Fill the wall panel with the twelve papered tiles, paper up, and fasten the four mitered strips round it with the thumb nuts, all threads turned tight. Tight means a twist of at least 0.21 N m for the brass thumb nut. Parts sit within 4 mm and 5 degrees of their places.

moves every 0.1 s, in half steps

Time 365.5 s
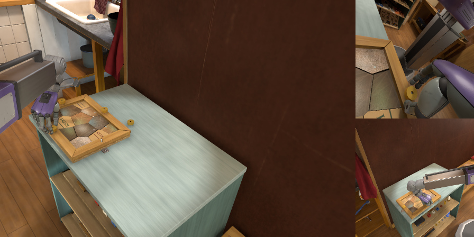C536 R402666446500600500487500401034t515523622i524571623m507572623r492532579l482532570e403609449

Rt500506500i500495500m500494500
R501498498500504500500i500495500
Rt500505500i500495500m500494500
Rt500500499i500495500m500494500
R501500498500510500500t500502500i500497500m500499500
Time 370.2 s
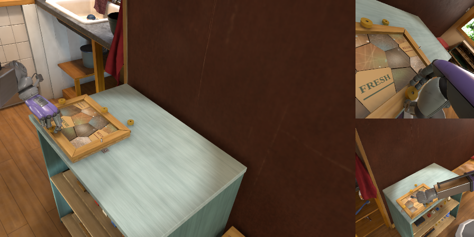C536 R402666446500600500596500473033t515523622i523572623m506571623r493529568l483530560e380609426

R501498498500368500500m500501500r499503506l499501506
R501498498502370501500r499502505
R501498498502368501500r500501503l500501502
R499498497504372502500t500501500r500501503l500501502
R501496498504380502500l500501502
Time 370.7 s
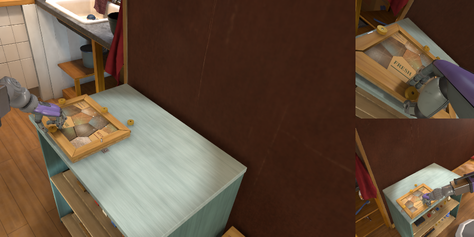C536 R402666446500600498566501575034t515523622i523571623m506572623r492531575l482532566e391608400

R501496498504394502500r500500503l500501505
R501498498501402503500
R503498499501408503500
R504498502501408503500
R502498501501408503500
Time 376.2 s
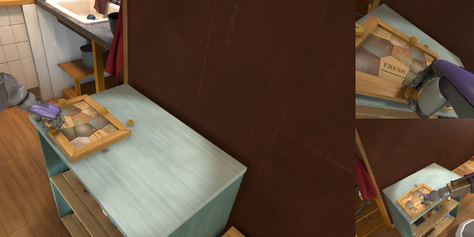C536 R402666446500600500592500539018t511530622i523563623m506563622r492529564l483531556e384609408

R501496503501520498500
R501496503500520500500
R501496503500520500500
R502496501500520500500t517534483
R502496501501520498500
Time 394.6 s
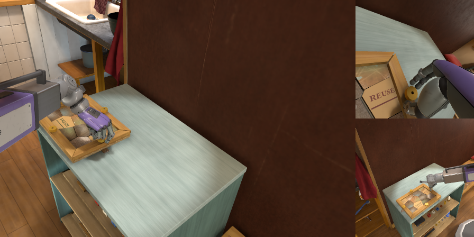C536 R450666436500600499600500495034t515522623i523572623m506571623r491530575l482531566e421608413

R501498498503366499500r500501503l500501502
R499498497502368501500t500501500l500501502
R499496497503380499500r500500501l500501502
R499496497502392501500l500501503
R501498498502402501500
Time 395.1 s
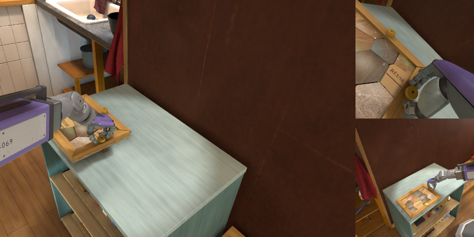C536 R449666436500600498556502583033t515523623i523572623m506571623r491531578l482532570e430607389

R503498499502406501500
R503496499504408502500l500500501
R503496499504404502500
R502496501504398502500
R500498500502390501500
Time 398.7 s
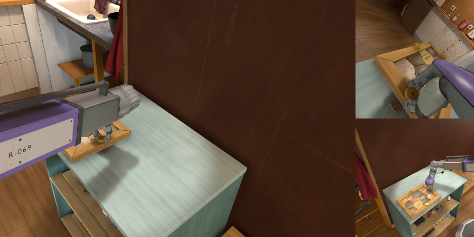C536 R449666437500600499415501553021t515527622i524562623m506563623r492529572l483531563e464608403

R503498499503632499500r500499496l501500496
R503496499503624499500
R502496496503616499500r500499496
R502498496502606496500r500499496l500500498
R502498496502598496500
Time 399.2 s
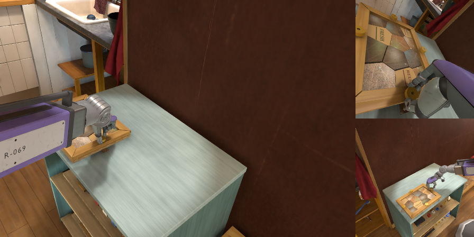C536 R450666437499600499502501600021t515528622i524563623m506564623r492528568l484531558e445607387

R502496496502592496500
R502498496501592498500r500500497
R502496496501598498500
R502496496501604498500
R502496496500616496500
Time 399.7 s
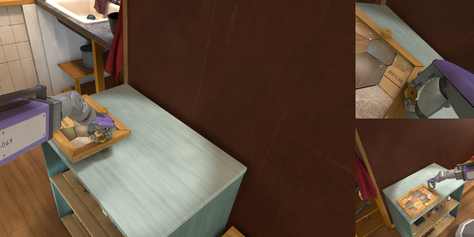C536 R450666437498600500574501567021t515528622i524563623m506564623r492528565l484530557e429607391

R502496496499626497500
R502496496499632497500
R502496496499632497500
R499496497498632499500
R499496497498630499500
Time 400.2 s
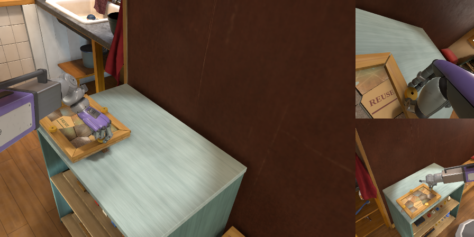C536 R450666436500600501594500465021t516527622i524563623m506564623r492528565l484530556e421608417

R499496497497632501500
R499496497497630501500
R499496497499632502500
R499496497499620502500
R499496497499576502500
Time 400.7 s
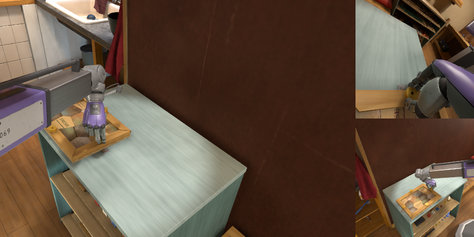C536 R450666436500600501510500401021t515527622i524562623m506564623r492528565l484530556e439609439

R499496497499530502500
hold
R499496497500500500500t501511497i499495499r500501498
Rr500501499
Rt500506499i499497500m500496499r500500499
R500496500500498500500t500501500i500501500m500501500r500499500
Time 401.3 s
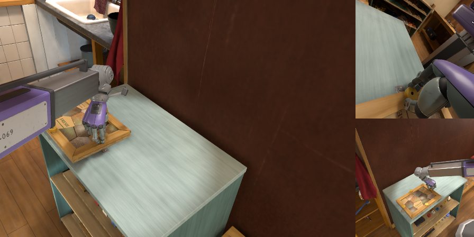C536 R450666436500600500497500400022t515527622i524562623m506564623r492528565l484531556e442609440

R500496500500496500500t500499500
Ri500501500m500501500
R501498498502466501500t500499500
R501500498502420501500t500498500i500501500m500501500
R499500497500384500500t500495500i500506500m500506500r500501501l500500501
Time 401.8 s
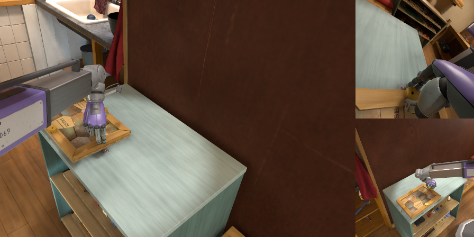C536 R450666436499600500531500405026t515525622i524565623m506566624r493527565l484530557e436609438

R499498497501370498500i500511500m500507499r500500503l499500502
R501498498501366498500t500498499m500505499r499502507l499501507
R501496498501368498500t500501500i500503500l499500506
R500498500501366498500t500502500i500498500r499502507l500501509
R500498500501366498500r499502505l500501508
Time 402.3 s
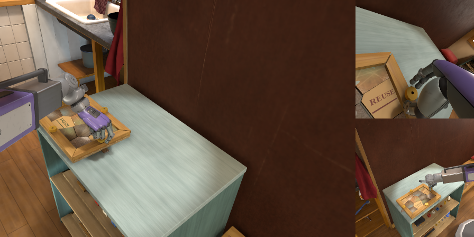C536 R450666437499600499599501486035t515523622i524573623m506572623r492530574l482531565e421608415

R499498497501368498500r500502504
R500498496502366501500r500501502l500501502
R499498497502376501500r500501501l500501502
R501498498503386499500l500501502
R501498498504398500500
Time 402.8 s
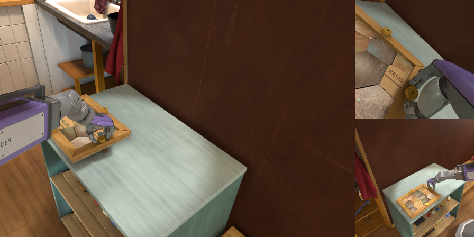C536 R450666436500600498562501579034t515523622i524572623m506572623r491532578l482532570e429607391

R502498496504402502500
R503496497502408501500
R503496499502408501500
R502496501502404501500
R502496501503398503500
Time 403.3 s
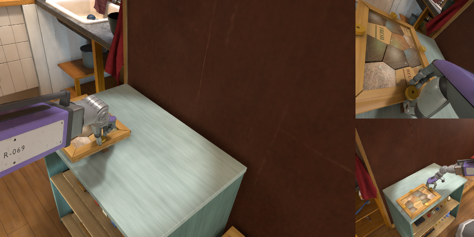C536 R450666436501600499486501599034t515523622i524572623m506572623r491532578l482532570e446607387

R500498500501388503500
R500498500501380503500
R500498500501370503500
R503498499501366503500
R502498496499368502500
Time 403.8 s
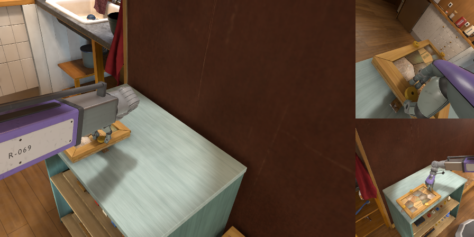C536 R450666436501600501407501537034t515523622i524572623m506572623r491532578l482532570e465608404

R502498496497366501500
R501498498497366501500
R501498498497368501500
R501498498497370501500
R501496498498368499500
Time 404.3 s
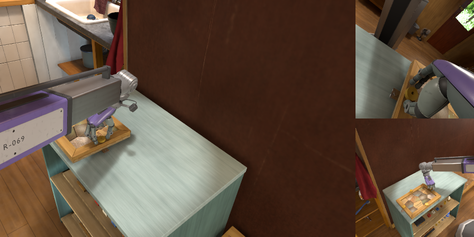C536 R450666436500600501426501433034t515523622i524572623m506572623r491532578l482532570e462609431

R500496500496392498500
R500496500496440498500
hold
hold
hold
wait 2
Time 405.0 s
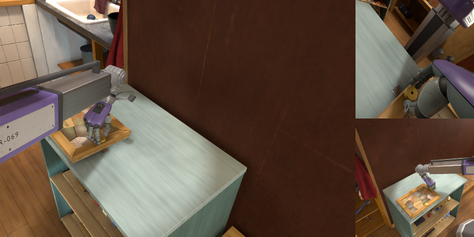C536 R450665436500600500456500410034t515523622i524572623m506572623r491532578l482532570e452609439

R501500498
hold
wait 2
R499498497t500504500i500494500m500497501
R499498497501502503500t500506500i500493500m500496501
Ri500492499m500495500
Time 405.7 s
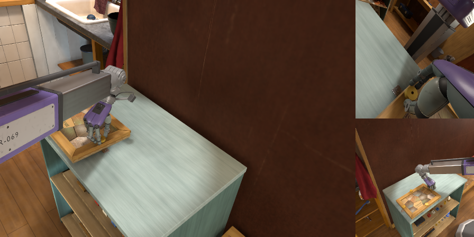C536 R450666436500600500455500411028t515526622i524567623m506570623r491532578l482532570e452610439

R499498497500504500500t500502500i500492499m500494500
Rt500500499i500496499m500494499
R499498497500510500500i499500500m500494500
R501498498500550500500m500494500
R501498498500596500500t500504499i499497499m500499499
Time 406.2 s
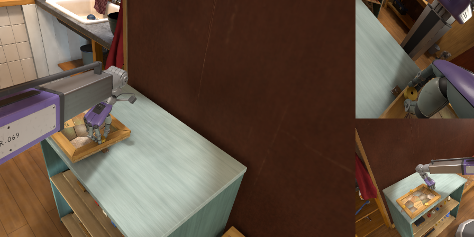C536 R449666436500600500444500417024t515525622i524564623m507563624r491532578l482532570e455610437

R501498498500624500500t501509498i499494499m500497498r500499498l500500499
R501498498502632501500t502514497i499493499m499495497r500499496l501499496
R500498500502634501500t502514497i499493499m499492497
R500498500502632501500r500499496l502499496
R500498500502634501500t502512497r500499496l502500496
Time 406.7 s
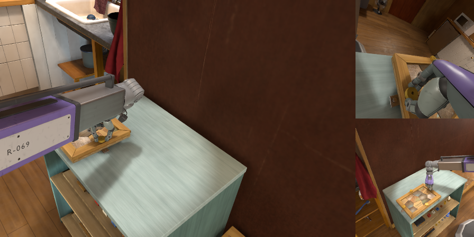C536 R449666436500600499401500511021t515527622i524562623m506564623r491531575l483531566e467609415

R500498500502634501500r500499496l501500496
R503498499503632499500r500499496l501499496
R503498499503630499500r500499496l500499496
R503498497503624499500r500499496l500500496
R503498497503616499500
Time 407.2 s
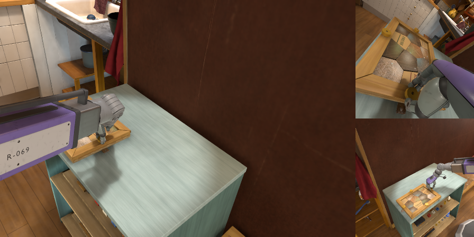C536 R450666437499600499465501594020t515527622i524562623m506564623r492529570l483530559e454608390

R502498496501606498500r500499496
R502498496501598498500r500500496l500500499
R502498496501590498500
R502498496502590496500r500500496
R502498496502594496500
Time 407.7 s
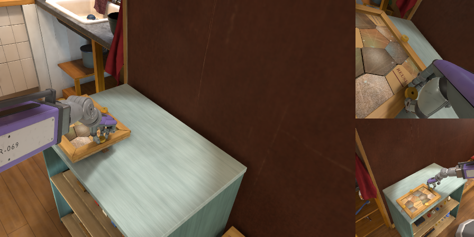C536 R450666437498600499546501589020t515528622i524563623m506564623r492529566l483531557e435607387

R502496496499600497500
R502498496499610497500
R502498496499622497500
R502496496499630497500
R500496496498634499500
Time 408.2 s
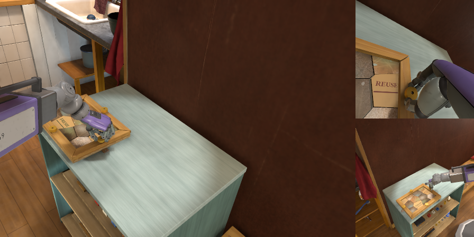C536 R450666436499600501599501514021t516528622i524563623m506564623r492529565l483531557e422608404

R500498496498632499500
R500498496498632499500
R499496497497630501500
R499496497497630501500
R499498497497630501500
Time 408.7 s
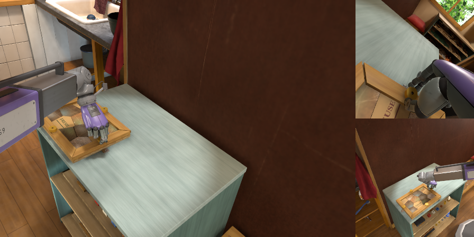C536 R450666436500600501555501416021t516527622i524562623m506564623r492529565l483531557e429609432

R499498497497624501500
R499496497497584501500
R499496497499540502500
Rt500510497i499495499m500493497
Rt500509497m500494497
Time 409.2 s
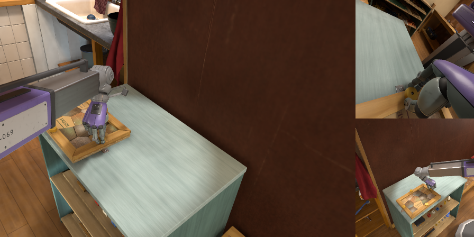C536 R450666436500600500496500400021t516527622i524562623m506563623r492529565l483531557e442610440

R499496497500498500500t499510497m500493497
Rt500506499i499497500m500496499r500500499
Rt500501500i500499500m500500501r500500499l501500500
R500496500500496500500t501500500i500501500m500501500r499500500l499500500
Rt500499500i500501500r499500500l500500501
R500498500500474500500i500501500m500501499r500500499l500500501
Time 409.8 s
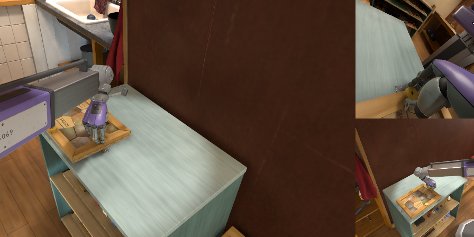C536 R450666436500600500499500400024t516525623i524564623m506565623r491528565l482531557e442610440

R501500498502428501500t500499500i500501500m500501500r501500500l501500500
R501500498502388501500t500496500i500504500m500505500
R499498497501372498500t500495500i500510500m500507500r500501506l501499505
R501496498501368498500t499497499i499510499l500501509
R501496498501368498500t499500500i500504500m500502500l500501507
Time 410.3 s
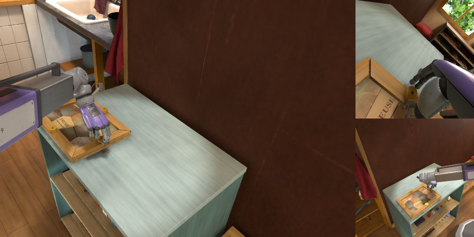C536 R450666436499600500581501441037t515521622i524574623m506572623r492529570l483531562e425609428

R501498498501366498500t499502500r499501503l500501504
R499498497503368499500t500502500i500497500r499501503l500500505
R501498498503368499500l500500505
R501498498503368499500r500501503
R499498497503372499500r500501503
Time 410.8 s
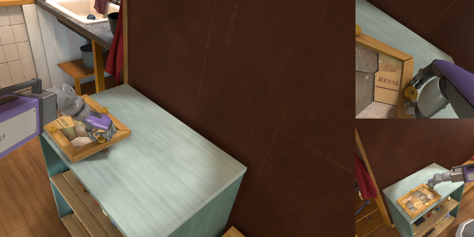C536 R450666436499600499588501547033t515523622i524571623m506571623r491531576l482531568e423608399

R499496497502384501500l500501502
R499498497504396502500r500500502l500501502
R501498498504402502500r500500501l500501502
R503498497504408500500l500501502
R504496500503408499500
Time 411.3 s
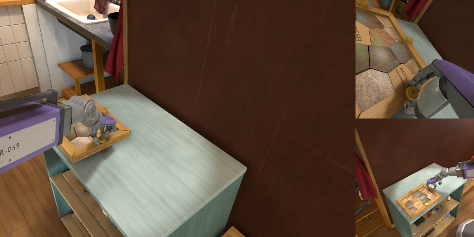C536 R450666436500600499522501597033t515524622i524571623m506571623r491531578l482532570e438607386

R503496499502404501500
R500496500501398503500
R500498500503392503500
R500498500503380503500
R503498499501372503500
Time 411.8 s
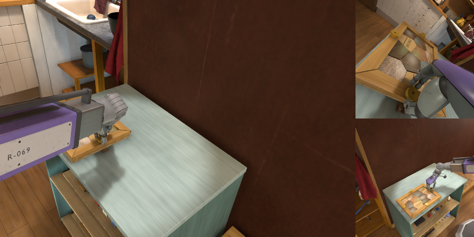C536 R449666436501600500435501576033t515524622i524571623m506571623r491531578l482532570e457608393

R503496499501368503500
R501498498499368502500
R501498498499366502500
R501498498497368501500
R501498498497368501500
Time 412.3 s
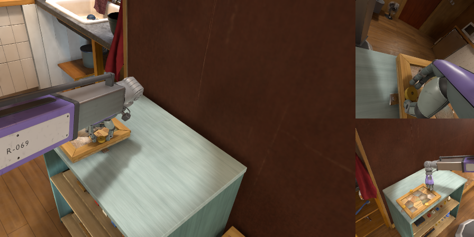C536 R450666436500600501403500476033t515524622i524571623m506571623r491531578l482532570e467609421

R501498498498368499500
R503498499498368499500
R501496498498384499500
R501496498497430501500
hold
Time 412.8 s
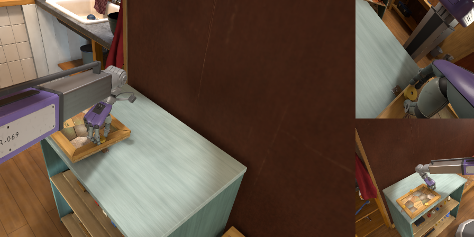C536 R450666436499600500455500411033t515524622i524571623m506571623r491531578l482532570e453609438

hold
hold
Rt500503500i500498500m500496500
R499500497501502498500t500505500i500496500m500494500
Rt500505500i500496500m500494500
R499498497t500502500i500496500m500494500
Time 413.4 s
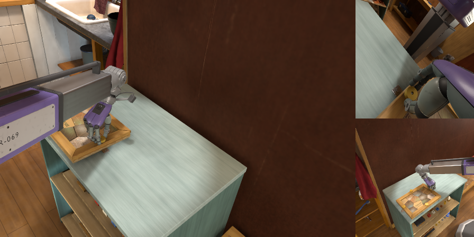C536 R450666436500600500455500411026t515526622i524568623m506566623r491531578l482532570e452610439

R499498497500502500500t500499500i500496500m500494500
R499498497500512500500i500496500m500494500
R501498498500552500500i500496500m500499499
R500498500500596500500i500495500
R500498500500624500500
